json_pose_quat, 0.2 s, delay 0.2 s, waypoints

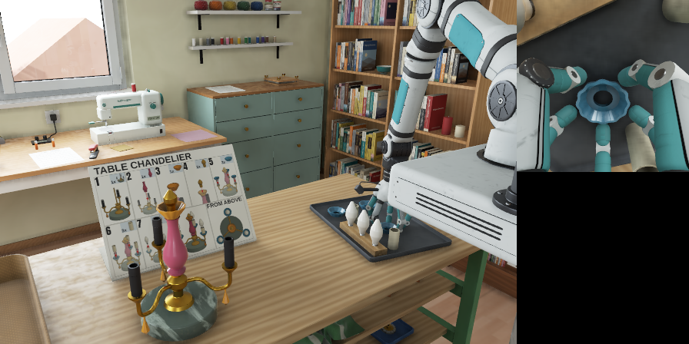R 501 -169 26, 0 0 -100, 9 -100 -1, 63, tips 0 -41 146, 37 -12 146, 23 32 146, -23 32 146, -37 -12 146. Base. Camera -332 748 628, 82 -46 -34, -49 -87 -1
{"arm": {"position": [0.501, -0.169, 0.026], "rotation": [0.002, -0.999, -0.045, 0.001], "gripper": 0.063, "thumb": [0.000, -0.041, 0.146], "index": [0.037, -0.012, 0.146], "middle": [0.023, 0.032, 0.146], "ring": [-0.023, 0.032, 0.146], "little": [-0.037, -0.012, 0.146]}, "base": [0.000, 0.000, 0.000]}

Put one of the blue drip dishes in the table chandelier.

{"arm": {"position": [0.502, -0.169, 0.026], "rotation": [0.000, -0.999, -0.041, 0.000], "gripper": 0.054, "thumb": [0.000, -0.036, 0.146], "index": [0.034, -0.011, 0.146], "middle": [0.020, 0.028, 0.146], "ring": [-0.020, 0.028, 0.147], "little": [-0.034, -0.011, 0.146]}}
